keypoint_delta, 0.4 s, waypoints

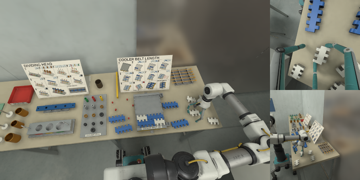R 457 974 328, -3 97 -23, 11 23 97, 86, tips 0 -48 200, 43 25 200, -43 25 200. Base. Head -6 60. Camera 994, -1 87 50, 100 1 0

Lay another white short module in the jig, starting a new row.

R484481500501504515498497486t500500500i494499500m506499499 B500500500
